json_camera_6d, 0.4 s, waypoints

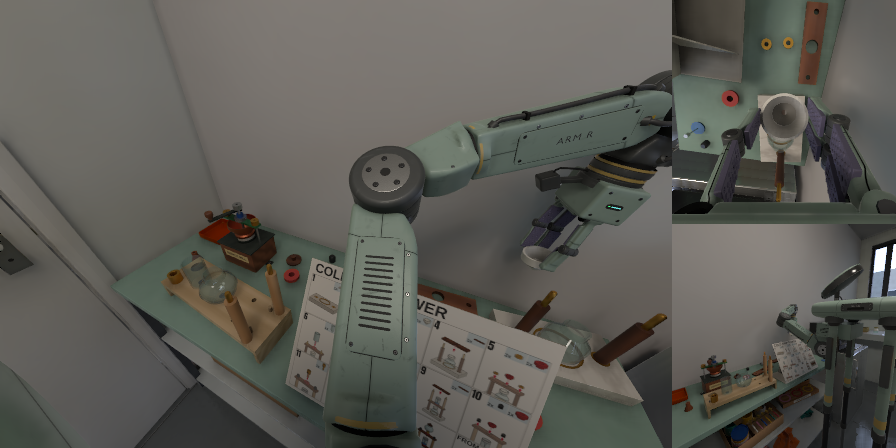R 388 50 417, -11 80 59, 30 -54 78, 50. Base. Camera 1347, 0 -82 -58
{"arm": {"position": [0.388, 0.050, 0.417], "rotation": [-0.946, -0.268, 0.181, 0.303, -0.541, 0.785], "gripper": 0.050}, "base": [0.000, 0.000, 0.000]}

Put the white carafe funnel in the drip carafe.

{"arm": {"position": [0.501, 0.139, 0.423], "rotation": [-0.923, -0.366, 0.120, 0.317, -0.546, 0.776], "gripper": 0.038}, "base": [0.000, 0.000, 0.000]}
